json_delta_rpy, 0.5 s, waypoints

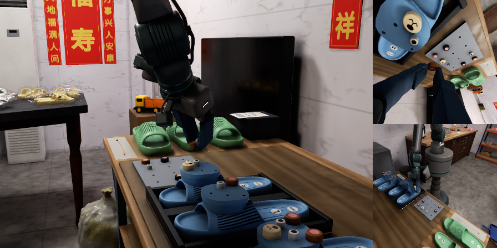R 420 467 127, 16 57 -80, -81 54 22, 17. Camera 489 -287 322, -11 97 -22, 99 11 0

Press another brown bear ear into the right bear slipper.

{"arm": {"position": {"x": 25.9, "y": -37.0, "z": -3.1}, "rotation": {"roll": 0.0, "pitch": 0.2, "yaw": 0.1}, "grip": 0.15}}
